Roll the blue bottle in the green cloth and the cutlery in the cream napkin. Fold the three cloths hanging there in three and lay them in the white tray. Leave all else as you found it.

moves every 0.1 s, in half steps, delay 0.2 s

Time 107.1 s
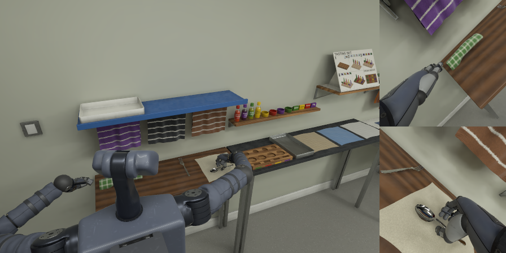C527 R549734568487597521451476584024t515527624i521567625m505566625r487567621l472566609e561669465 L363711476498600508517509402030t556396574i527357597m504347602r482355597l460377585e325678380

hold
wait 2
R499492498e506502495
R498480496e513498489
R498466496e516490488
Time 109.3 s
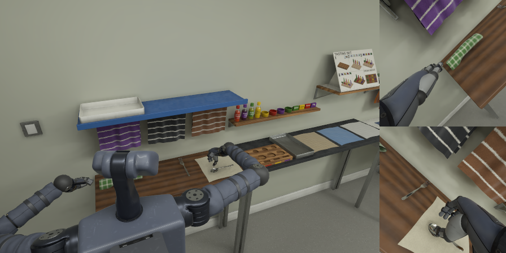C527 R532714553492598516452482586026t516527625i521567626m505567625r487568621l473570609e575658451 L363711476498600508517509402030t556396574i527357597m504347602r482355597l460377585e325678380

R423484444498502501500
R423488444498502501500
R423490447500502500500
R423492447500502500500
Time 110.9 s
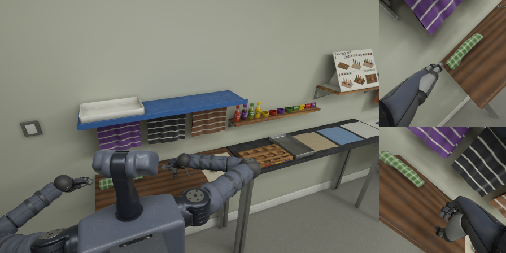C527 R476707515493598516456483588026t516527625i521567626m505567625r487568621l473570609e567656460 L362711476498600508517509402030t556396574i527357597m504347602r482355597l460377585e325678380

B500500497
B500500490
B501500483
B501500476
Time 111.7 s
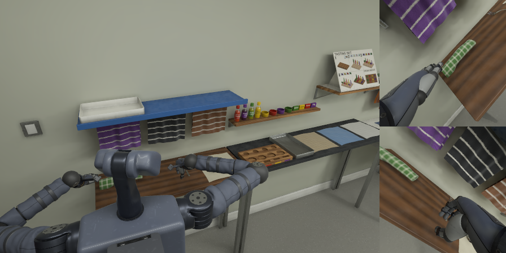C527 R488707514494599516464483592026t516527625i521567626m505567625r487568621l473570609e573656453 L372711484499600509508509401030t556396574i527357597m504347602r482355597l460377585e326678390

B502500446
L501500502 B502500441
B502500437
B502500432
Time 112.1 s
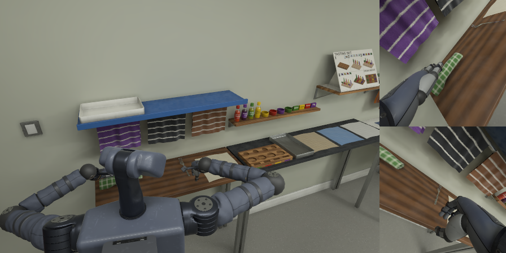C527 R511707509496598517478483596026t516527625i521567626m505567625r487568621l473570609e585656436 L391711497500600509493509401030t556396574i527357597m504347602r482355597l460377585e331678410

R502500499 B502500428
B503500425
B503500422
L502500499500502500500 B503500419
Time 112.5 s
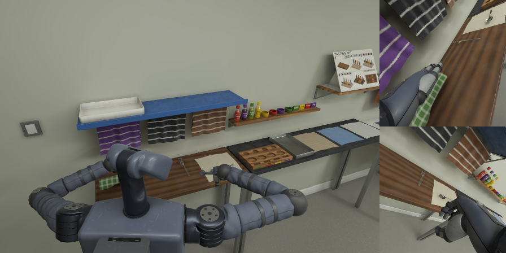C527 R539707496500598517499483598026t516527625i521567626m505567625r487568621l473570609e596656410 L420711510502600508472509404030t556396574i527357597m504347602r482355597l460377585e342678437

B503500418
B503500417
L500498500 B502500416
B502500415
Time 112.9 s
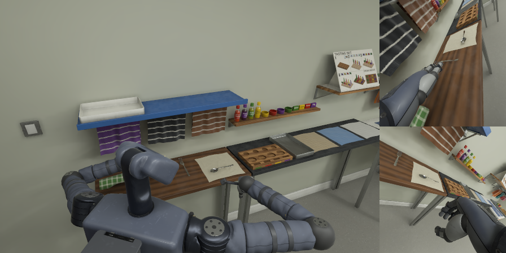C527 R568707474504598517523483596026t516527625i521567626m505567625r487568621l473570609e602656377 L456711517504600507449508414030t556396574i527357597m504347602r482355597l460377585e363678464

B503500416
B503500417
B503500419
B503500421
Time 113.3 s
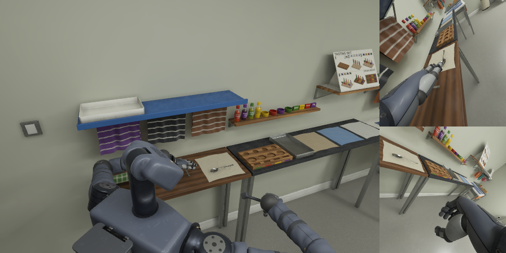C527 R592707444508598515547483587026t516527625i521567626m505567625r487568621l473570609e600656342 L495711514506600506429508430030t556396574i527357597m504347602r482355597l460377585e390678487

B503500424
B502500427
B502500431
B502500436
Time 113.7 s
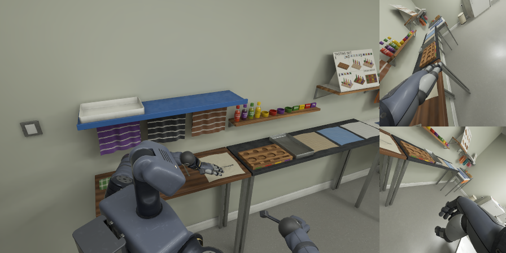C527 R606707412512598513566483573026t516527625i521567626m505567625r487568621l473570609e590656311 L528711503507600505414508449030t556396574i527357597m504347602r482355597l460377585e421678502

L498500501 B502500441
B502500445
B502500451
L498500501 B502500457
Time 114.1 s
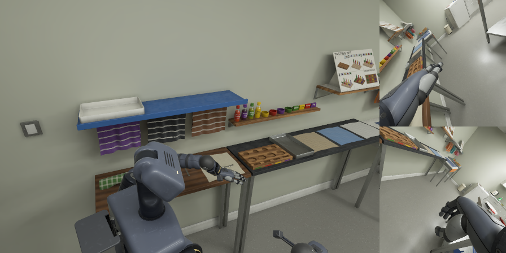C527 R612707385514598510579483559026t516527625i521567626m505567625r487568621l473570609e576656287 L553711489508600503406508466030t556396574i527357597m504347602r482355597l460377585e449678508

R499500503 B502500463
B501500468
L498500501 B501500475
B501500483
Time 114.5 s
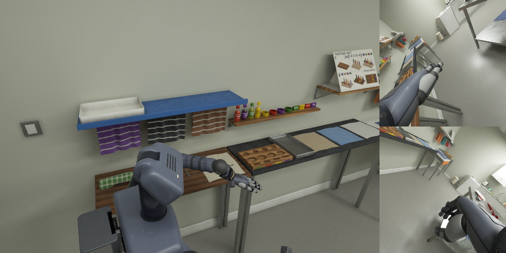C527 R613707366515598508586483549026t516527625i521567626m505567625r487568621l473570609e564656273 L568711477508600502403508479030t556396574i527357597m504347602r482355597l460377585e468678509

R499498503 L496500502499498498500 B500500490
L499500503 B500500495
L499500503500500500500 B504500499
R500500500 B511500500
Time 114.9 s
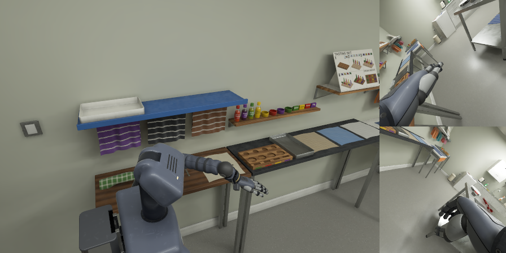C527 R613707359515598508588483545026t516527625i521567626m505567625r487568621l473570609e559656268 L572711472509600502402509483030t556396574i527357597m504347602r482355597l460377585e475678509

B518500500
L505502502 B525500500
B532500499
B539500499
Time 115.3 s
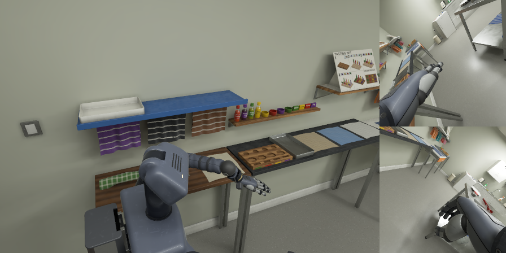C527 R618707361516598508588482545026t516527625i521567626m505567625r487568621l473570609e562656269 L577711474509600502402509483030t556396574i527357597m504347602r482355597l460377585e479678511

B546500499
B551500499
B556500499
B560500499
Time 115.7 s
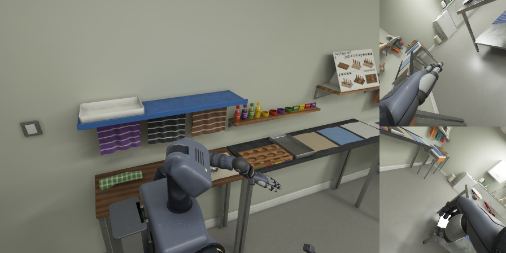C527 R634707368516598508588482544026t516527625i521567626m505567625r487568621l473570609e578656276 L594711481509600502402509483030t556396574i527357597m504347602r482355597l460377585e495678517

B564500499
B567500499
B569500499
B570500499
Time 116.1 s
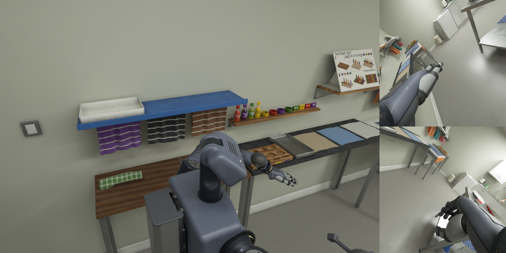C527 R659707379516598508588483544026t516527625i521567626m505567625r487568621l473570609e601656286 L619711492509600502402509483030t556396574i527357597m504347602r482355597l460377585e519678527

B571500499
B571500499
B570500499
B568500499
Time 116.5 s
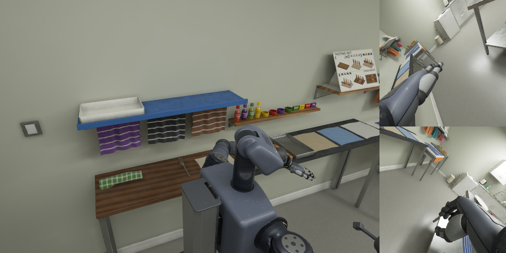C527 R688707391516598508588483544026t516527625i521567626m505567625r487568621l473570609e629656298 L648711504509600502402509483030t556396574i527357597m504347602r482355597l460377585e548678539

B566500499
B562500499
B558500499
B554500499
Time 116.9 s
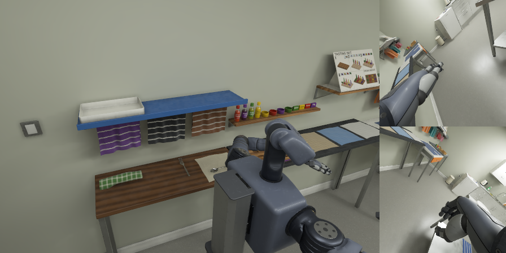C527 R715707402516599507588483544026t516527625i521567626m505567625r487568621l473570609e657656309 L676711515509600502402509484030t556396574i527357597m504347602r482355597l460377585e576678551

B549500499
B542500500
B536500500
B529500500
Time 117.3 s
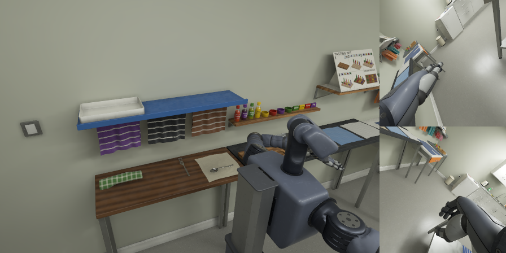C527 R736707410515599507588483544026t516527625i521567626m505567625r487568621l473570609e679656318 L697711524508600502402509484030t556396574i527357597m504347602r482355597l460377585e598678560

B522500499
B515500500
B508500500
B502500502
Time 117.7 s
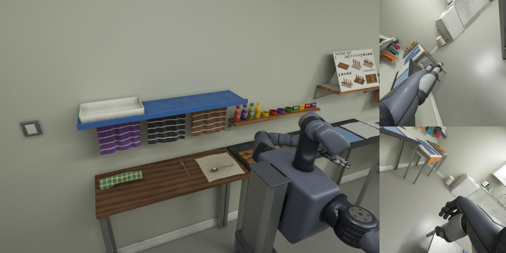C527 R747707414515599507588483543026t516527625i521567626m505567625r487568621l473570609e691656323 L707711528508600501402509484030t556396574i527357597m504347602r482355597l460377585e611678565

B500500508
B500500515
B500500523
B501500529
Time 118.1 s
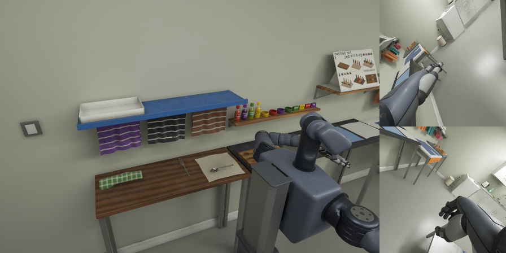C527 R748707417516598508588483545026t516527625i521567626m505567625r487568621l473570609e693656325 L708711530509600502402509483030t556396574i527357597m504347602r482355597l460377585e612678566

R499500503 B502500535
L498500501 B502500541
L498500501 B501500547
B501500553
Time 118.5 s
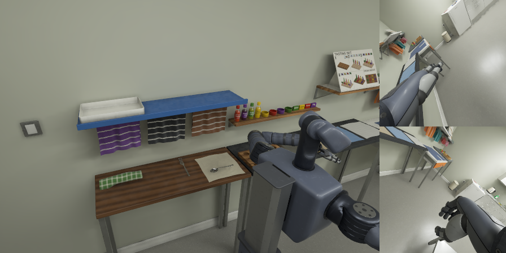C527 R749707431515598509583483553026t516527625i521567626m505567625r487568621l473570609e702656333 L699711540508600503404509474030t556396574i527357597m504347602r482355597l460377585e601678567

R499498503 B502500558
L498500501 B502500563
B502500567
L498500501 B503500571
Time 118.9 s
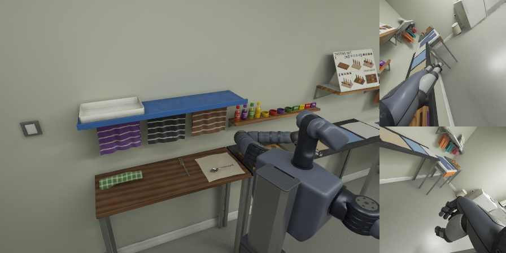C527 R748707453513598511575483564026t516527625i521567626m505567625r487568621l473570609e717656351 L682711553508600504409509460030t556396574i527357597m504347602r482355597l460377585e580678566

B503500574
L498500501500498500500 B502500577
R498500501 B502500580
B503500582
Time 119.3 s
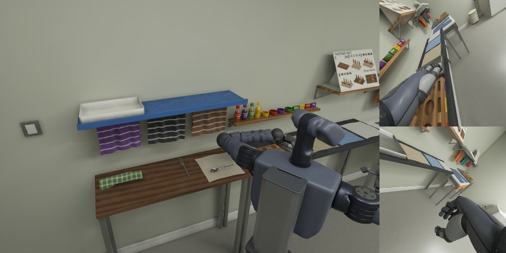C527 R741707485511598514560483578026t516527625i521567626m505567625r487568621l473570609e732656379 L655711569507600505419509442030t556396574i527357597m504347602r482355597l460377585e552678559

B503500583
B503500584
B503500584
B503500583
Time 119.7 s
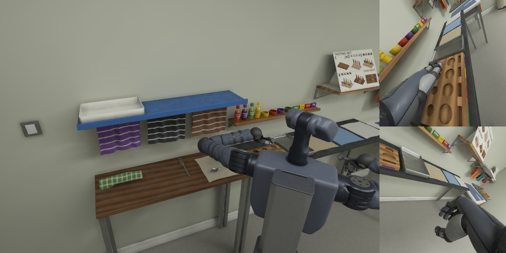C527 R721707523506599516536483592026t516527625i521567626m505567625r487568621l473570609e742656414 L615711579505600507439509421030t556396574i527357597m504347602r482355597l460377585e523678544

B503500582
B503500580
B503500578
B502500575
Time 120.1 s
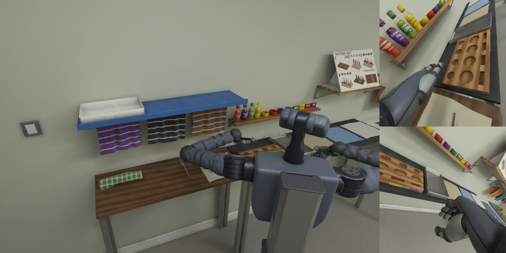C527 R695707551502599517511483598026t516527625i521567626m505567625r487568621l473570609e743656451 L578711579503600508461509408030t556396574i527357597m504347602r482355597l460377585e497678522

B502500572
B502500567
R502500499 B502500563
B502500558
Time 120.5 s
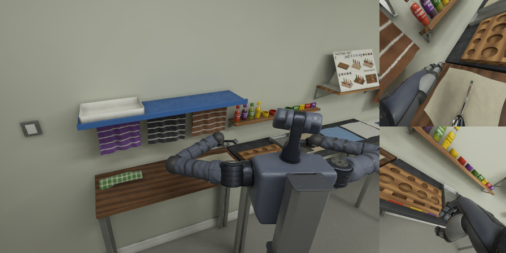C527 R670707568499599517492483598026t516527625i521567626m505567625r487568621l473570609e735656484 L550711573502600509480509402030t556396574i527357597m504347602r482355597l460377585e480678496

B502500553
L503500501 B502500547
B502500541
R502500499 B502500535
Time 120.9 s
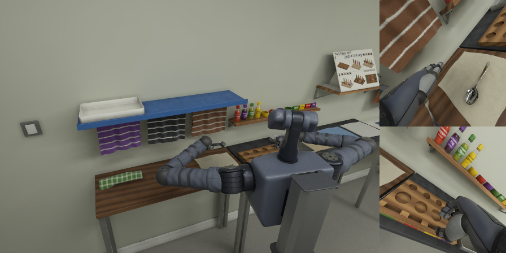C527 R642707580495599517472483595026t516527625i521567626m505567625r487568621l473570609e724656508 L524711560500600509500509400030t556396574i527357597m504347602r482355597l460377585e471678474

B501500528
B500500521
R502498499 L502498499500502500500 B500500515
R504498498 L503498501 B501500508
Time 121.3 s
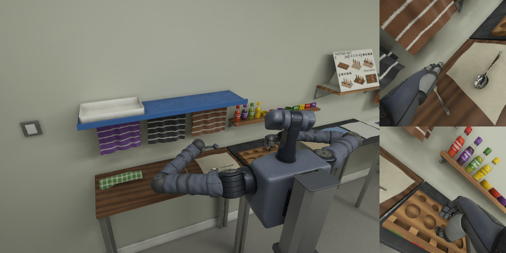C527 R627707584494599516463483591026t516527625i521567626m505567625r487568621l473570609e715656521 L512711553499600509510509401030t556396574i527357597m504347602r482355597l460377585e467678461

hold
hold
hold
hold
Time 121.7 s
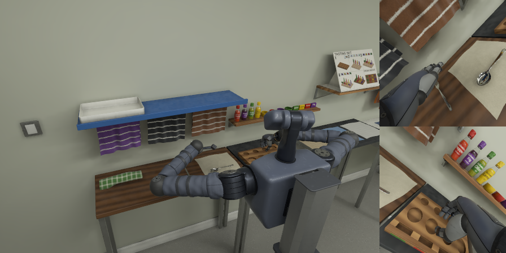C527 R624707584493598516461483590026t516527625i521567626m505567625r487568621l473570609e713656524 L509711551499600509511509401030t556396574i527357597m504347602r482355597l460377585e467678457

hold
hold
hold
Lt503502501i499502502
Lt518518510i498510510m500506506r500502503
